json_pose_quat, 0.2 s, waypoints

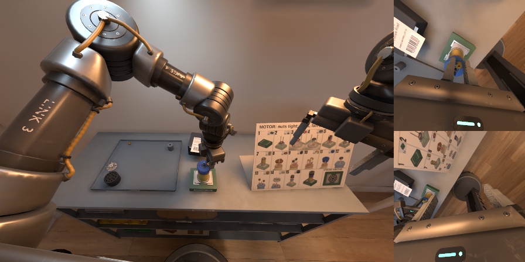R 359 -267 340, 0 0 -100, -64 -77 0, 110. L 435 -12 144, 0 0 -100, -92 -39 0, 20. Base. Camera 133 9 590, 73 8 -67, 11 -99 0
{"right": {"position": [0.359, -0.267, 0.340], "rotation": [0.001, -0.941, 0.337, 0.000], "gripper": 0.110}, "left": {"position": [0.435, -0.012, 0.144], "rotation": [0.001, 0.832, -0.554, 0.000], "gripper": 0.020}, "base": [0.000, 0.000, 0.000]}

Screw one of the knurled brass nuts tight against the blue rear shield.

{"left": {"position": [0.438, -0.009, 0.144], "rotation": [0.001, 0.946, -0.324, 0.000]}}
